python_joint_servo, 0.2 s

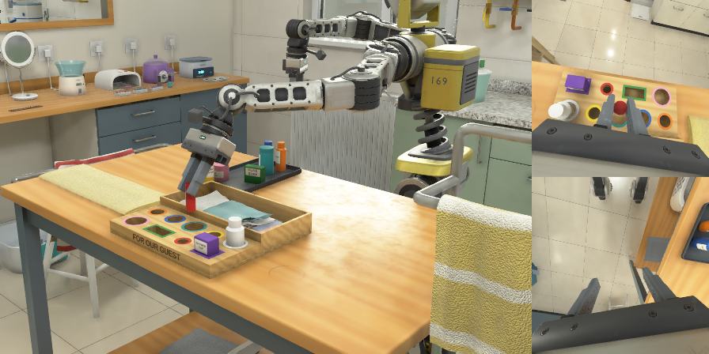R joints 100 10 -92 86 -80 90 -121, 429 25 183, 0 1 -100, -31 95 1, 75. L joints 102 111 -102 69 63 -61 -137, 189 829 129, 12 56 -82, 98 -21 0, 21. Torso joints 433. Base. Camera -644 1752 553, 54 -78 -31, -82 -57 1
right.servo_j([1.744, 0.167, -1.607, 1.505, -1.398, 1.568, -2.118])
right.gripper.move(0.075)
left.servo_j([1.786, 1.943, -1.785, 1.207, 1.102, -1.056, -2.391])
left.gripper.move(0.021)
torso.move(0.433)
base.move(0.000, 0.000, 0.000)

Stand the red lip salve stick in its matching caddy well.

right.servo_j([1.744, 0.166, -1.608, 1.503, -1.398, 1.568, -2.119])
left.servo_j([1.802, 1.881, -1.824, 1.001, 1.198, -0.974, -2.530])
left.gripper.move(0.018)
